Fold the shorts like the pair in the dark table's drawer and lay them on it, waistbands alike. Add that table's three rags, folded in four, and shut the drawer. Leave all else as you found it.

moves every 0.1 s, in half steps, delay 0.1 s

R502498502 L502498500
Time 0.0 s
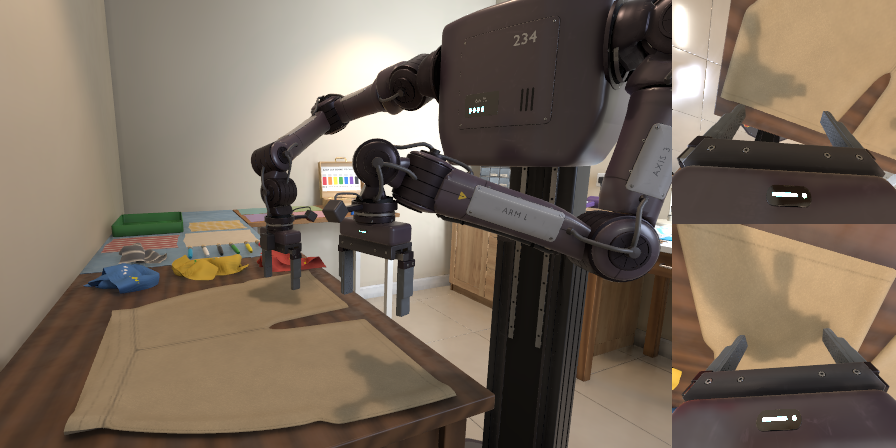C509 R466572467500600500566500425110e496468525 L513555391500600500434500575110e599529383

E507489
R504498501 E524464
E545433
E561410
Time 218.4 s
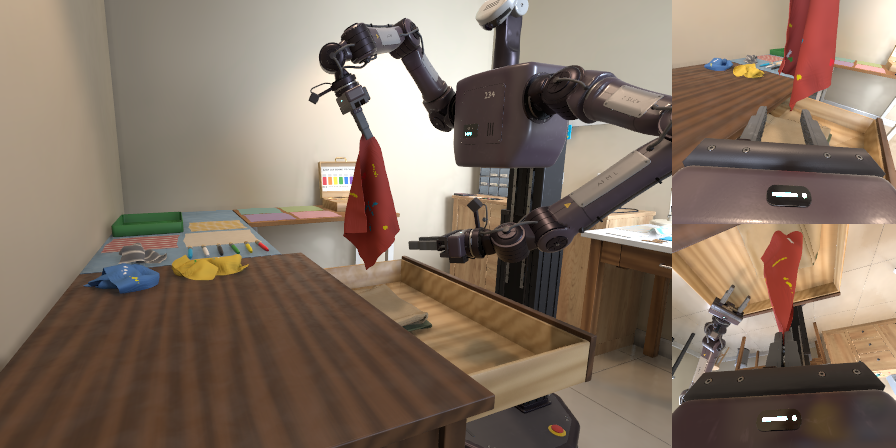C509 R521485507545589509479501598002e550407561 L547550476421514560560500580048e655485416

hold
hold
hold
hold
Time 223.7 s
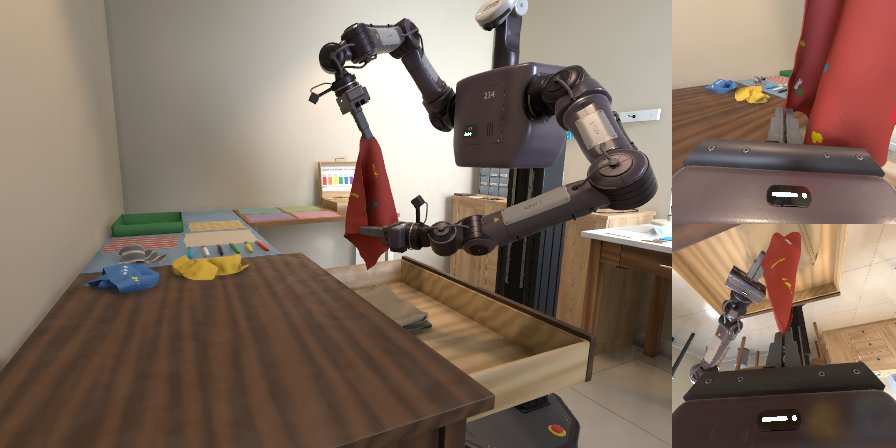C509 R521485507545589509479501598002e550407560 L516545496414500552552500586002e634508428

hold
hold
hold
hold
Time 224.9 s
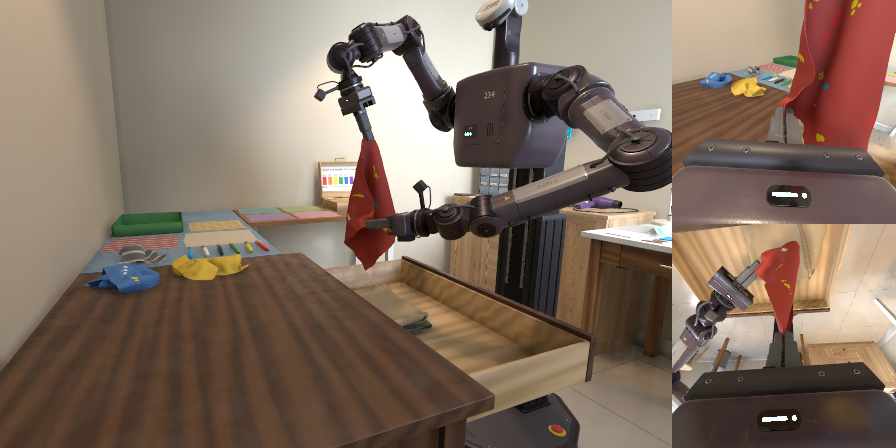C509 R522487510533594512454505589002e553403566 L521539491421516559560502580002e638495419

R505508515494474510500 L518478488488510486500
R505508515494474510500 L520478489489510489500
R505508515492476510500 L520480489489510489500
R505508515492476510500e493498521 L520480489488510486500
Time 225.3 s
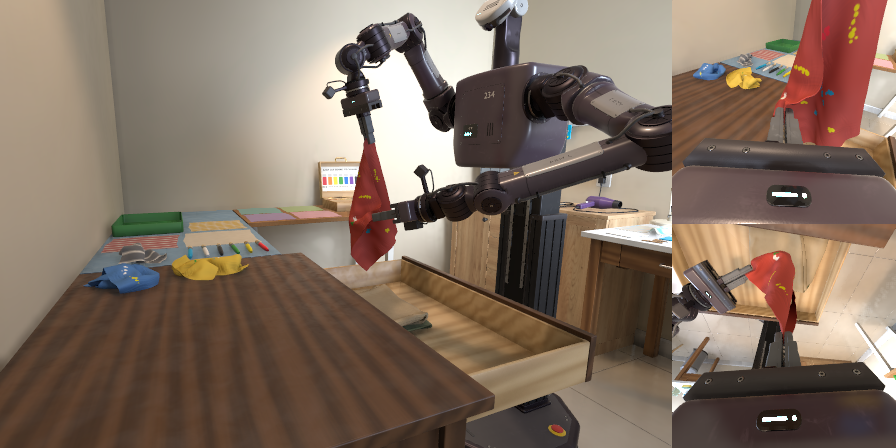C509 R522489512525596512439505579002e555400570 L525535489426527562565503576002e641487415

R505510515492474510500e489502521 L519478491488510486500
R505510515492474508500e489502521 L517480490489510489500
R505510515492474508500e489502521 L519480491489510489500
R505510515492474510500e487504525 L519482491488510488500
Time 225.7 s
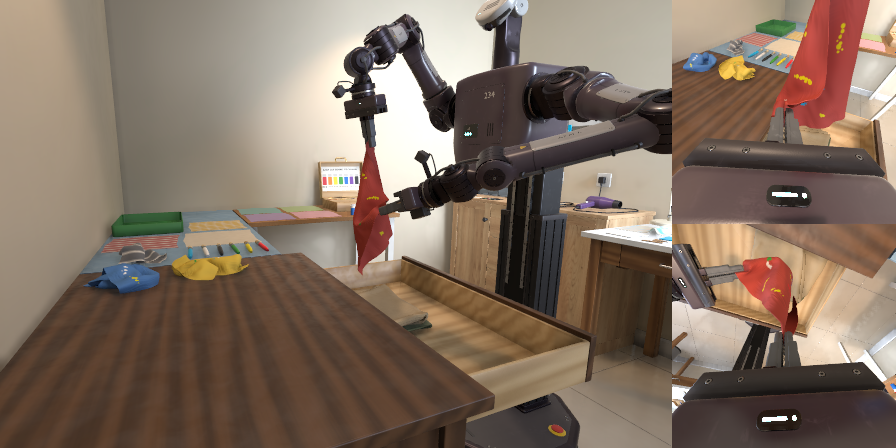C509 R523492515515598510423505563002e553400577 L529530485435541564571503570002e642480413

R505510515494476510500e487506527 L521482491488510486500
R505510515494476510500e485508526 L520482493490510487500
R505512515492474510500e483510530 L518482493490510487500
R505512515492474508500e482512532 L518482494488510488500
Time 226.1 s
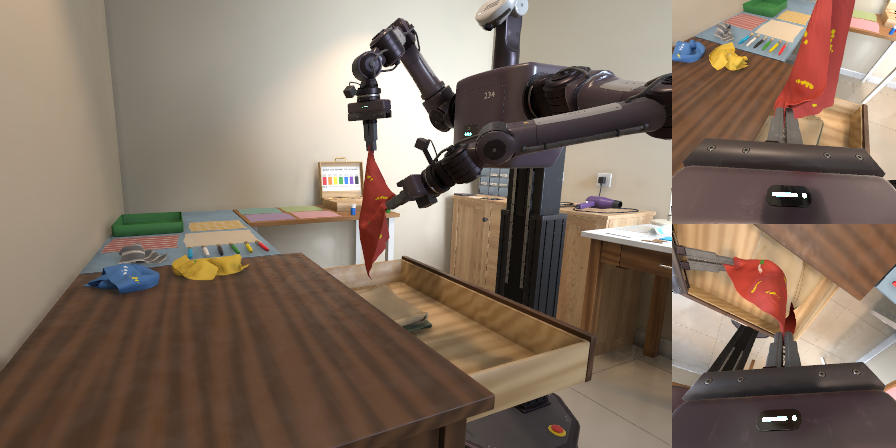C509 R524494518506600507413502549002e550401584 L533527483443551565576501565002e642475412

R505512515491476507500e480516533 L518482494486510487500
R505512515490476504500e485512535 L519484495485510489500
R505512513488474502500 L519484495485510489500
R507512514487474501500 L518486494483508489500
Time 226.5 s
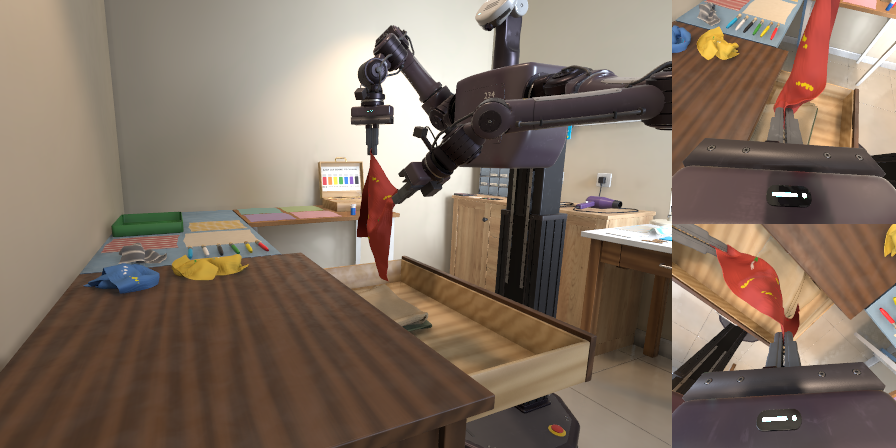C509 R524497520501600500405501531002e547403592 L537523481453562562580501560002e640472411

R507514514487476501500e482520542 L518486494482508490500
R507516514487476499500e476530542 L519486495482508490500
R505518515487474499500 L519486495482508490500
R505518515487474499500 L519484495483510489500
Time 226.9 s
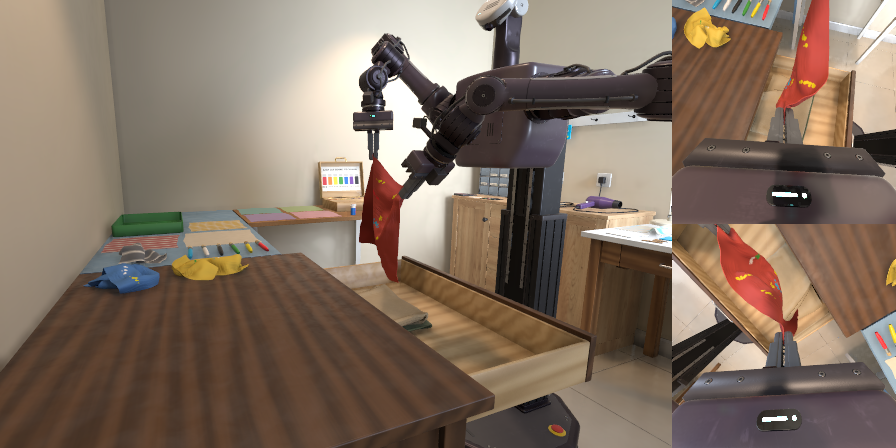C509 R526501523502600490401503512002e543408602 L541520479461573556584502555002e636469411

R509518515487476499500e484528539 L519484495483510489500
R509518515487476501500e480536542 L519486495482508490500
R506520516487474501500e486534539 L520488498482508490500
R506520516487474499500e486536538 L520486498482508490500
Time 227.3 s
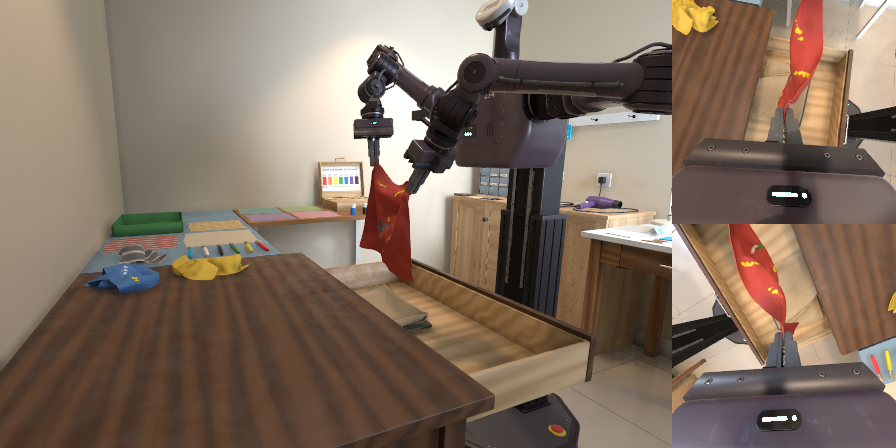C509 R527506526505598480401503489002e540415612 L546517478472584547588502548002e630466411

R507520514487476499500e486540538 L519486497483510489500e465472505
R509522515487476499500e490536535 L519488497483510489500e465462505
R506520516487476499500e493536532 L518488499484508491500e470464505
R506518516489478500500e492538529 L518488499486506492500e474466506
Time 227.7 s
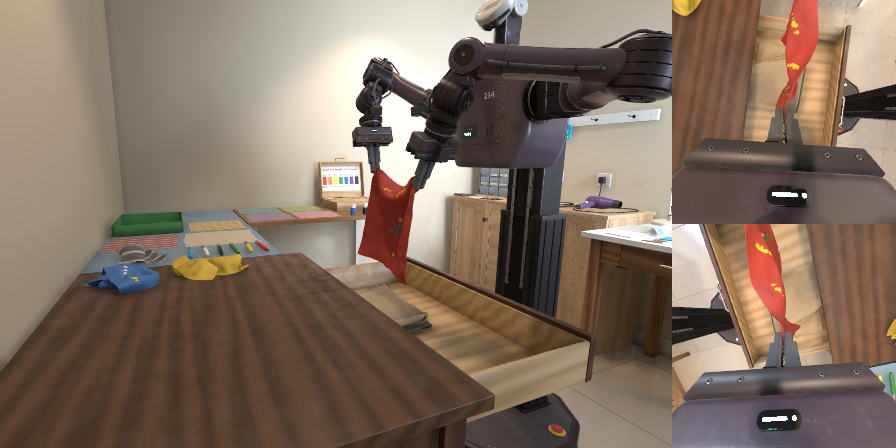C509 R528511529511595472405502470002e538423620 L549514477482591537591501542002e624459412

R506514511491484501500e493530521 L516492498488506493500e478472506
R506510507494488500500 L511494500492506494500e481480505
Le487488505
R502500501 L503498499498500499500
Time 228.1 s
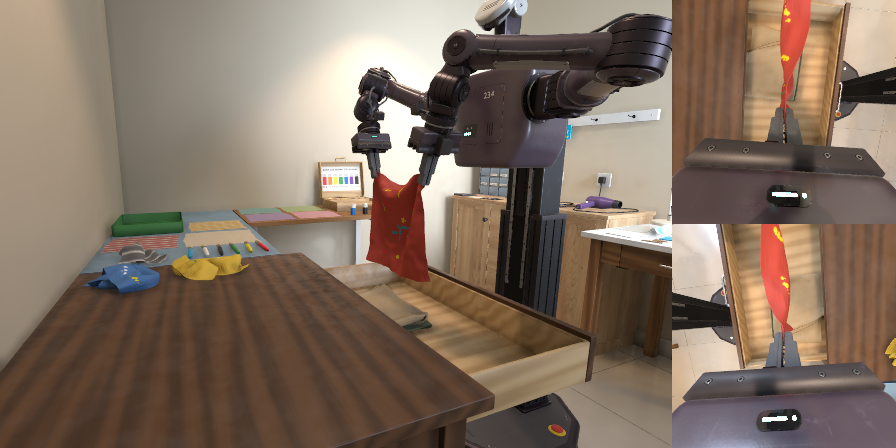C509 R529513531514594469408501461002e538428624 L551513477487594531592500539002e620455413

R502500501
R504500502499500502500
hold
R501498503
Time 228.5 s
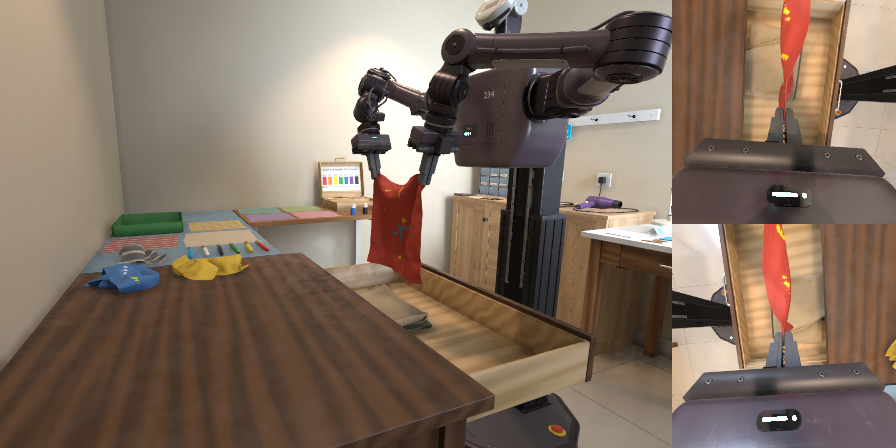C509 R529513531513594468408500462002e538428624 L551513476487594531592500539002e620454413

hold
hold
hold
hold
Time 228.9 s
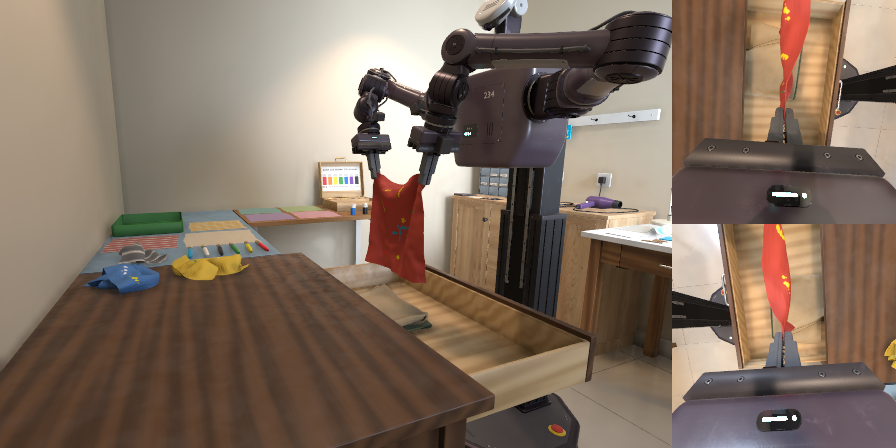C509 R529513531513594468408500462002e538428624 L551513476487594531592500539002e620454413

hold
hold
hold
hold
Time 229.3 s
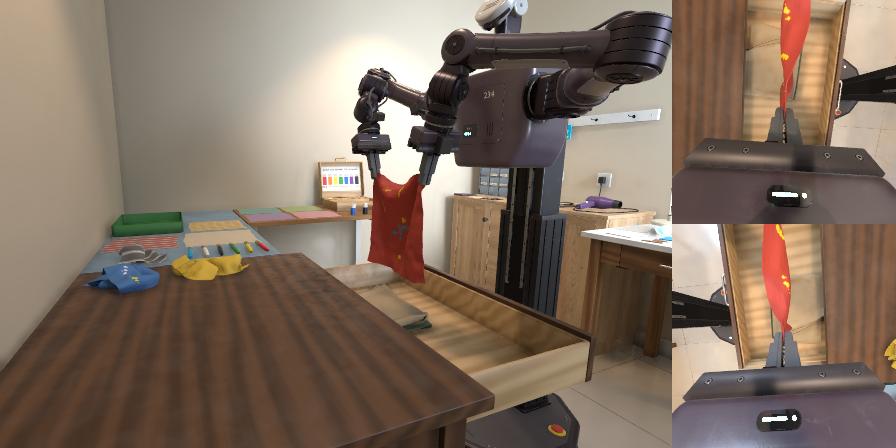C509 R529513531513594468408500462002e538428624 L551513476487594531592500539002e620454413

hold
hold
hold
hold
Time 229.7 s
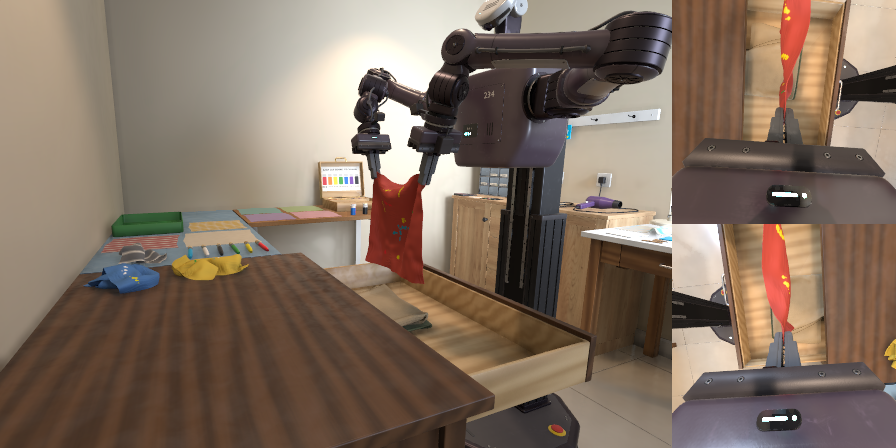C509 R529513531513594468408500462002e538428624 L551513476487594531592500539002e620454413

hold
hold
hold
hold
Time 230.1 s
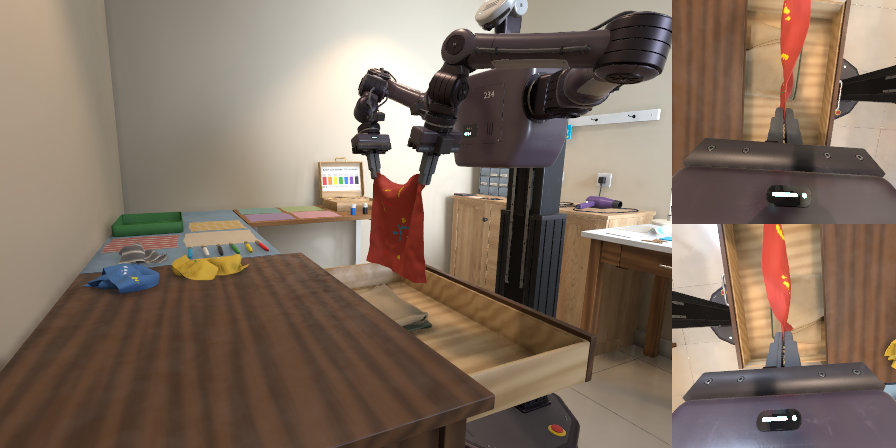C509 R529513531513594468408500462002e538428624 L551513476487594531592500539002e620454413

hold
hold
hold
hold
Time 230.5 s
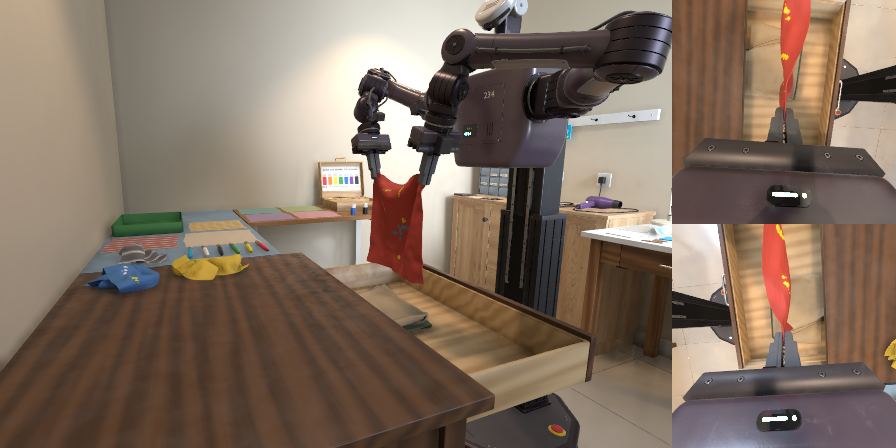C509 R529513531513594468408500462002e538428624 L551513476487594531592500539002e620454413

R504504502 L504504502
R503510503 L504510500e503496499
R502516505 L507514499e508494497
R504518506e492516499 L507518499e507498499
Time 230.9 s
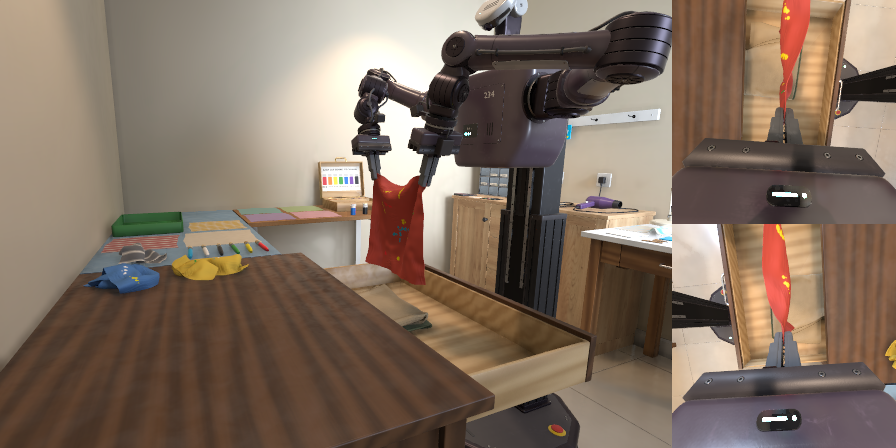C509 R529515531513594468408500462002e538429624 L552515476487594531592500539002e621454413

R504520506e489522500 L507520499e504500500
R503520508e491520501 L505520498e504498500
R504516506e494514500 L505516498e504498500
R503510503 L504510500e500496500
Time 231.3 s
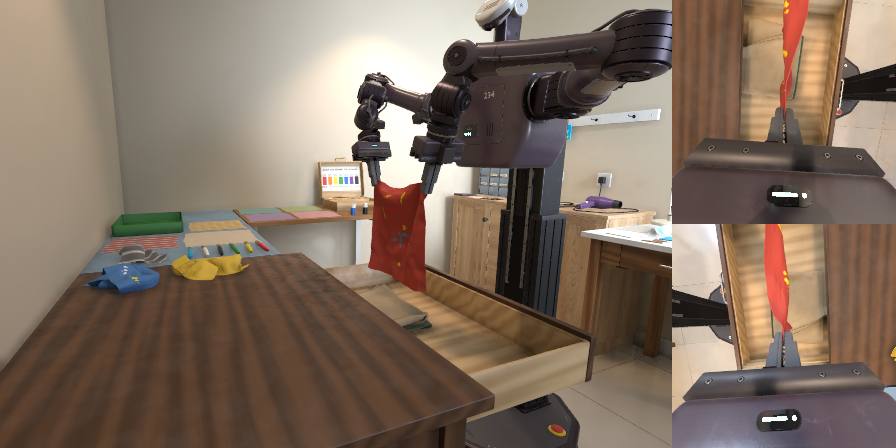C509 R529520533513594468408500462002e536433625 L553520476487594531592500539002e623453412

L504504502e497496501
hold
hold
hold
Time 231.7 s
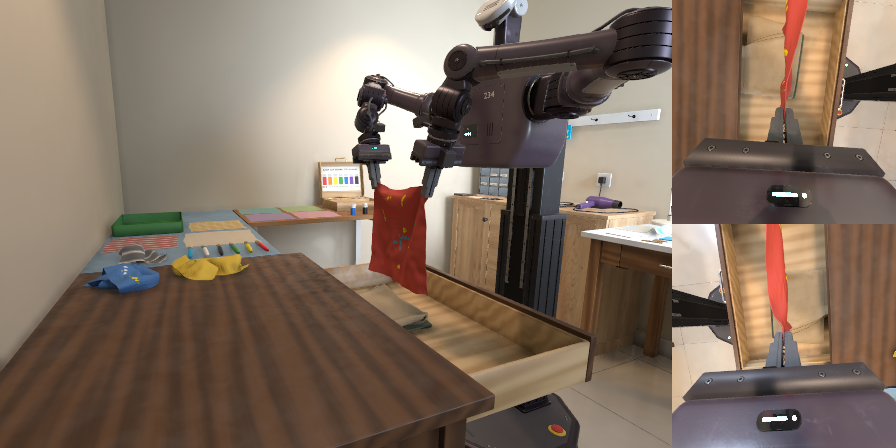C509 R529521533513594468408500462002e536433626 L553521476487594531592500539002e623453412

R502500501
hold
L504500500
hold
hold
